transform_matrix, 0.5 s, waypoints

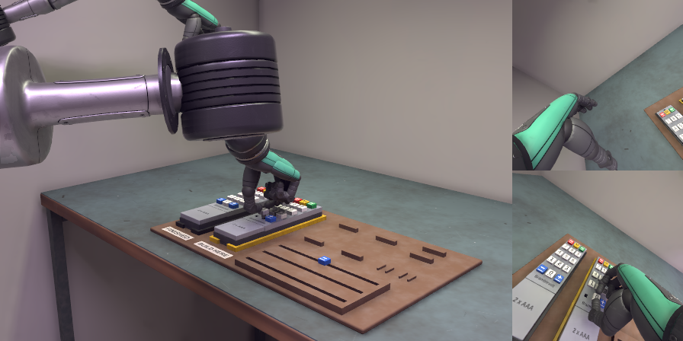R 618 -130 44, 0 12 -99, 100 -4 0, 3, tips 18 33 107, 19 57 108, 7 45 65, -10 42 58, -21 41 53. L 701 126 280, 0 0 -100, -100 0 0, 96, tips 15 12 123, 21 -106 124, 4 -106 125, -13 -107 122, -28 -104 102. Base. Camera -55 -800 378, 67 69 -26, 71 -70 -1
right matrix: 0.039 0.999 0.001 0.618 0.991 -0.039 0.125 -0.130 0.125 -0.004 -0.992 0.044; gripper: 0.003; thumb: 0.018 0.033 0.107; index: 0.019 0.057 0.108; middle: 0.007 0.045 0.065; ring: -0.010 0.042 0.058; little: -0.021 0.041 0.053
left matrix: 0.000 -1.000 -0.001 0.701 -1.000 0.000 0.000 0.126 0.000 0.001 -1.000 0.280; gripper: 0.096; thumb: 0.015 0.012 0.123; index: 0.021 -0.106 0.124; middle: 0.004 -0.106 0.125; ring: -0.013 -0.107 0.122; little: -0.028 -0.104 0.102
base: 0.000 0.000 0.000

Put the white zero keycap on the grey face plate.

right matrix: 0.039 0.999 0.001 0.618 0.991 -0.039 0.124 -0.130 0.124 -0.004 -0.992 0.040; gripper: 0.000; thumb: 0.017 0.036 0.105; index: 0.019 0.054 0.107; ring: -0.010 0.043 0.057; little: -0.021 0.041 0.052
